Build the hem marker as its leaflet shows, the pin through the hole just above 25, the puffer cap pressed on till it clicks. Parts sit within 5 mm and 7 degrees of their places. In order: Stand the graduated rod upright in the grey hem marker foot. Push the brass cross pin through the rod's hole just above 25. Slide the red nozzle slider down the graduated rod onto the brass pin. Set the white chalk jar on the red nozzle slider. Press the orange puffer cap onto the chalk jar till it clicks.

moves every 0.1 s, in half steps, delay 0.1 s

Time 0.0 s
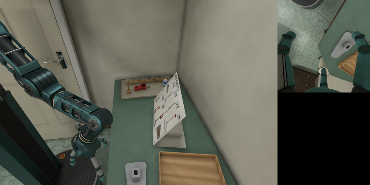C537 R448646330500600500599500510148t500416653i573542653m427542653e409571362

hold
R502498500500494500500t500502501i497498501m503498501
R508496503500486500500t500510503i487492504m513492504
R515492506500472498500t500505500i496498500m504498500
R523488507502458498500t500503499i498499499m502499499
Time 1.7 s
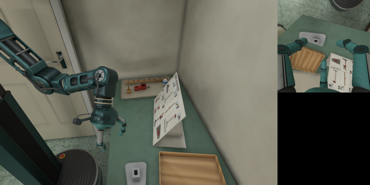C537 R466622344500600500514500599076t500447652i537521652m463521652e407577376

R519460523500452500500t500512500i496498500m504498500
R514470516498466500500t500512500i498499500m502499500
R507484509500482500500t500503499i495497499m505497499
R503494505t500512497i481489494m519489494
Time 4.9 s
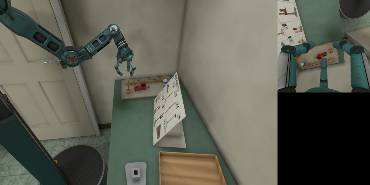C537 R478614456500600500423500564054t500464652i531518653m469518653e408578436

R500500503 B568502533
B570502533
B571502532
B570502533
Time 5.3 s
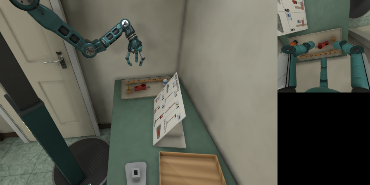C537 R491614489500600500418500557054t500464652i531518653m469518653e423578461

B568502532
B562502529
B555502526
B547501521
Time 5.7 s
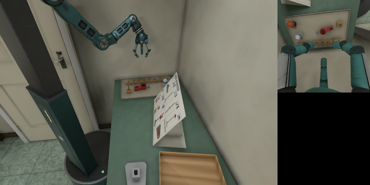C537 R501615522500600500413500549054t500464652i531518653m469518653e435578489

B538501516
R499496494 B527501512
B516501508
hold
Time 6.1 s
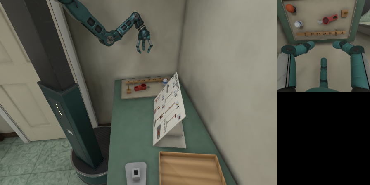C537 R505614539500600499411500545054t500464652i531518653m469518653e442578505

hold
hold
hold
hold
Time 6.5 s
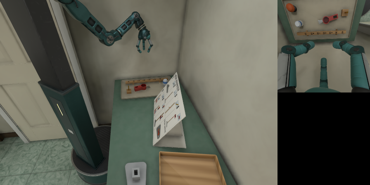C537 R505614538500600500411500545054t500464652i531518653m469518653e442578506

hold
R501502502
R499506498e500508500
R499516498e500518500
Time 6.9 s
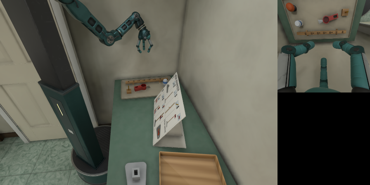C537 R505614539500600500411500545054t500464652i531518653m469518653e442578506

R499528498e500528500
R501538502e500536500
R501548502e499544498
R500554500e499548498
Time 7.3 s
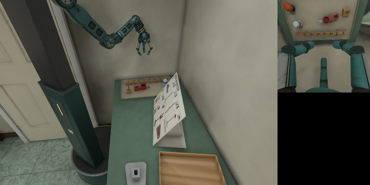C537 R505621539500600500411500545054t500464652i531518653m469518653e442583506

R499552498e499548498
R499550498e499546498
R500542500e500544500
R500542500e500544500
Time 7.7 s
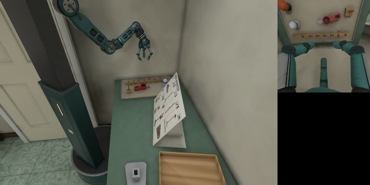C537 R505632539500600500411500545054t500464652i531518653m469518653e442593506

R501542502e501544502
R500546500e500544500
R500542500e500542500
R500540500e500542500
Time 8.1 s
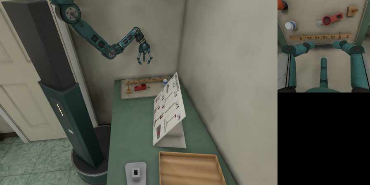C537 R505641539500600500411500545054t500464652i531518653m469518653e442602506

R500542500e500544500
R500544500e500544500
R500542500e500542500
R500542500e500542500
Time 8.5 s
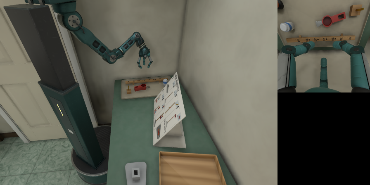C537 R505649539500600500411500545054t500464652i531518653m469518653e442610506

R500542500e500542500
R500542500e500542500
R500540500e500542500
R500540500e500542500
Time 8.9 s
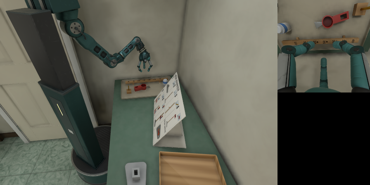C537 R505658539500600500411500545054t500464652i531518653m469518653e442619506

R500540500e500542500
R500542500e500542500
R500542500e500542500
R500536500e501542502
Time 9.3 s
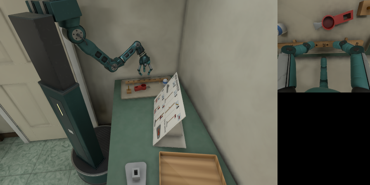C537 R505667539500600500411500545054t500464652i531518653m469518653e442628506

R500528500e504538503
R500516500e503526501
hold
hold
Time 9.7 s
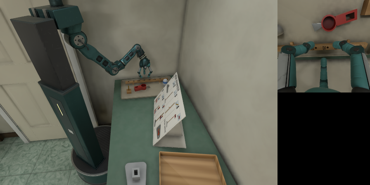C537 R505671539500600500411500545054t500464652i531518653m469518653e442635506

hold
hold
R512502509
R528502519498500501500
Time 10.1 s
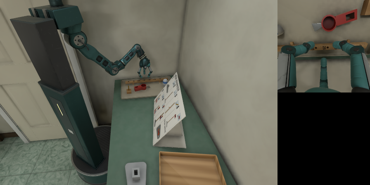C537 R506671540500600500411500545054t500464652i531518653m469518653e443635507

R550502534
R565502544500502500500
R558502539
R540500528
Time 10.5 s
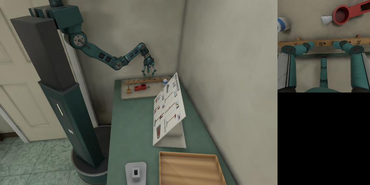C537 R516672546499600499411500546054t500464652i531518653m469518653e450627512

R519500515
R507498505503500496500
hold
hold
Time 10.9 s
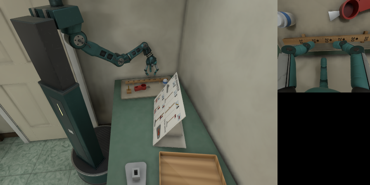C537 R520672549500600500411500546054t500464652i531518653m469518653e454622515

R494508494500496500500
R486518487500494500500
R482530485500492500500
R486534487502494499500
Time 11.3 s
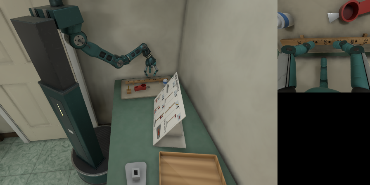C537 R518674547500600500410500543054t500464652i531518653m469518653e452624514

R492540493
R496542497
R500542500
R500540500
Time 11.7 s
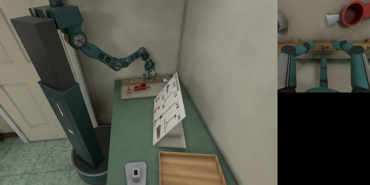C537 R517682546501600501409500541054t500464652i531518653m469518653e449628511

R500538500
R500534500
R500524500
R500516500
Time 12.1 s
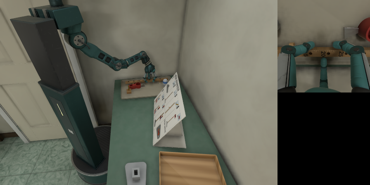C537 R517690546500600501409500541054t500464652i531518653m469518653e449628511

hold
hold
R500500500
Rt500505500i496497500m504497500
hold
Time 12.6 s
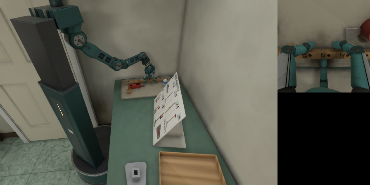C537 R517691546501600501409500541054t500464652i531518653m469518653e449628511

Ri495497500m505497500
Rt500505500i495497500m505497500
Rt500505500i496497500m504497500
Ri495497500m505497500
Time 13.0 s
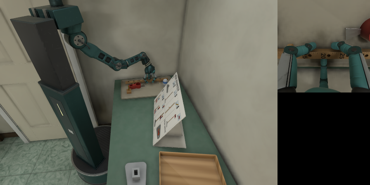C537 R517691546501600501409500541043t500470652i526515653m474515653e449628511

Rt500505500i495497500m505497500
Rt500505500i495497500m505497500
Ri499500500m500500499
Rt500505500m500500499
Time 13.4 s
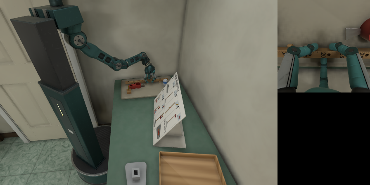C537 R517691546501600501409500541033t500475653i521512653m478513653e449628511

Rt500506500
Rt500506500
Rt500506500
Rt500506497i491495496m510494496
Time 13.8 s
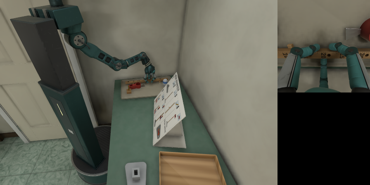C537 R517691546501600501409500542031t500480653i521512653m476514653e449628511

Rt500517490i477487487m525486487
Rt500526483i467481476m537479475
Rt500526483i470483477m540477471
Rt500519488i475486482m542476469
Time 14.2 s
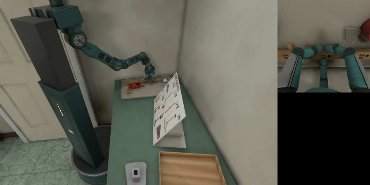C537 R517691546501600501409500541019t500489649i511506648m475514653e449628511

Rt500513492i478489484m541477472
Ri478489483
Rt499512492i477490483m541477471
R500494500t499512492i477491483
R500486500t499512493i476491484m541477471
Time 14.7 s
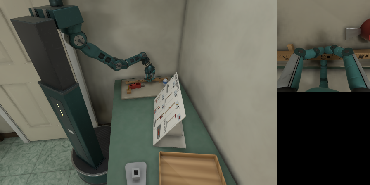C537 R517691546500600501409500541015t500493647i509505648m474515653e449628511

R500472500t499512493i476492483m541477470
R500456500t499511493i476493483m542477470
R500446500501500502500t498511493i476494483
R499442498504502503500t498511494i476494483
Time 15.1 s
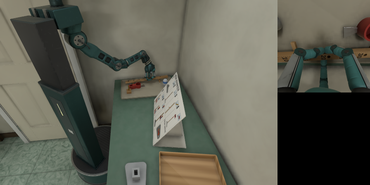C537 R517686546501600501409500542015t500493647i509505648m474515653e449629511

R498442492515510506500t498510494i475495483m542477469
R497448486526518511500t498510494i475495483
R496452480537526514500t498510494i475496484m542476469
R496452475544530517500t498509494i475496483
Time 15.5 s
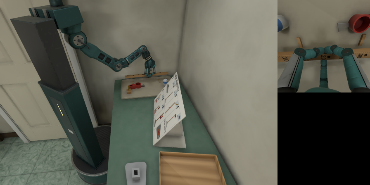C537 R516675545497599510412493547015t500493647i509505648m474515653e450629508

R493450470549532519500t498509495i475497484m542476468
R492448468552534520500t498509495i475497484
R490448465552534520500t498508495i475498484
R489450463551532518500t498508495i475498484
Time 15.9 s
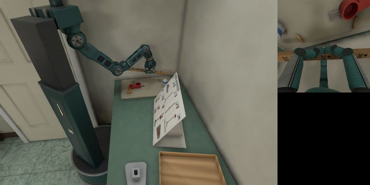C537 R515664540492589544427465558015t500493647i509505648m474515653e452633498

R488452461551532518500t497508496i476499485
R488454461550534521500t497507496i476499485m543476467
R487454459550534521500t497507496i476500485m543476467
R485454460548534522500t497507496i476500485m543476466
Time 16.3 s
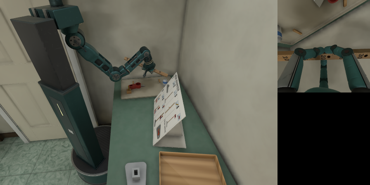C537 R512654533497567574447436556015t500493648i509505648m474515653e450637486

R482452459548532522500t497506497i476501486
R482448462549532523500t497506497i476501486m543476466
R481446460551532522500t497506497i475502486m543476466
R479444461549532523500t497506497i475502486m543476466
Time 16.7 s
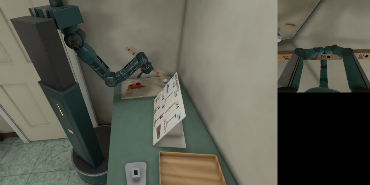C537 R509643526509538592470413539015t500492648i509505648m474515653e444642476

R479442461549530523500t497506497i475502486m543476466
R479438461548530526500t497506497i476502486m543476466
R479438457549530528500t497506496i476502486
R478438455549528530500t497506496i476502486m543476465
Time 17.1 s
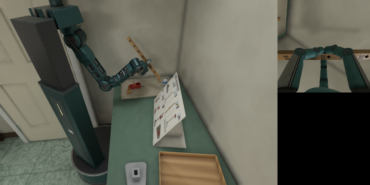C537 R505628517529505595495400507015t500492648i509505648m474515653e433647469

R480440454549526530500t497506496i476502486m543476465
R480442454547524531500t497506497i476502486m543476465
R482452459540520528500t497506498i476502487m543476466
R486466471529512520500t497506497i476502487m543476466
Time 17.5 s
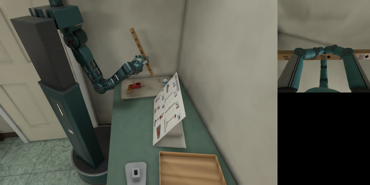C537 R502617508546485587513404477015t500492648i509505648m474515653e427649467

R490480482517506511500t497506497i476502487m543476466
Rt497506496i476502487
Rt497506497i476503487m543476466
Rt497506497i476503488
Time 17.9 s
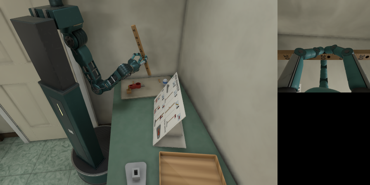C537 R500612503554478582520410462015t500492648i509505648m474515653e424649467

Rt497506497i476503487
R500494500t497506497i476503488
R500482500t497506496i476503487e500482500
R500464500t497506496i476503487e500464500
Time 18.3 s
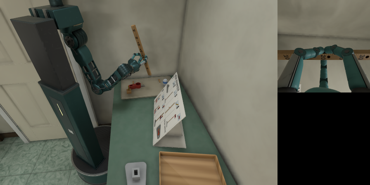C537 R500612504553478582520410462015t500492648i509505648m474515653e424649466

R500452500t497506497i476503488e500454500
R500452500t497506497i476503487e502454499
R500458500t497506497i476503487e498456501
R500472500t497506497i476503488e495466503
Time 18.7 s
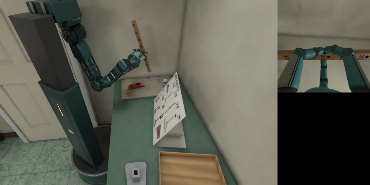C537 R500603503553478582520410462015t500492648i509505648m474515653e424641466

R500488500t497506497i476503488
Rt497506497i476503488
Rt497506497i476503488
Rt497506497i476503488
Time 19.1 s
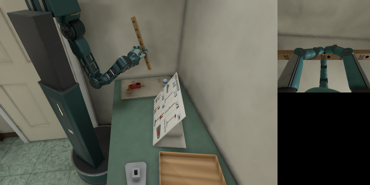C537 R500600503553478582520410462015t500492648i509505648m474515653e424637467

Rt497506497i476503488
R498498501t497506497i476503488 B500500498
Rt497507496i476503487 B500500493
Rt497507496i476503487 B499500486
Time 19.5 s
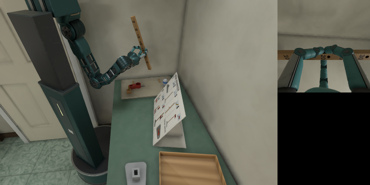C537 R500599503553478582520410462015t500492648i509505648m474515653e424637467

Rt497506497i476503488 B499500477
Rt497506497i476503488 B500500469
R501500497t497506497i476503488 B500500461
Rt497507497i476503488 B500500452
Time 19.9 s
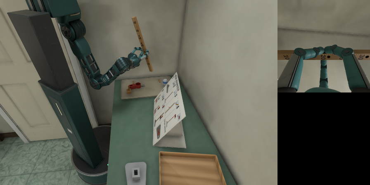C537 R503599496559478578517410461015t500492648i509505648m474515653e424637465

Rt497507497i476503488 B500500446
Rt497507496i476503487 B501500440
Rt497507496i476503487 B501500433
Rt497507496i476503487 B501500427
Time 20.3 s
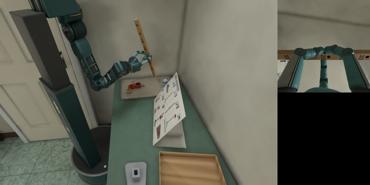C537 R508600478570478567511410459015t500492648i509505648m474515653e425637460

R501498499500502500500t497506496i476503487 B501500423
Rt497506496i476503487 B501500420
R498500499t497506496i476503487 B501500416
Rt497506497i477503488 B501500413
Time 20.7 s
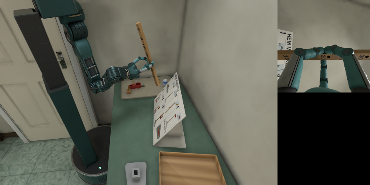C537 R510599451584478549501410457015t500492648i509505648m474515653e425637453

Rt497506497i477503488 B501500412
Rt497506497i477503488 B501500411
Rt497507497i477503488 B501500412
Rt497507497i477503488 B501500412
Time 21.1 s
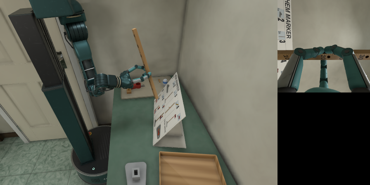C537 R505600423594478527491410458015t500492648i509505648m474515653e423637445

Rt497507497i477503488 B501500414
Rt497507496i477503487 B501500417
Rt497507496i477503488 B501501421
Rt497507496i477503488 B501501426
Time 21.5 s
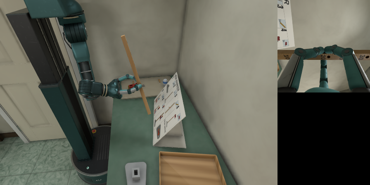C537 R494600397597478504481410462015t500492648i509505648m474515653e420637438

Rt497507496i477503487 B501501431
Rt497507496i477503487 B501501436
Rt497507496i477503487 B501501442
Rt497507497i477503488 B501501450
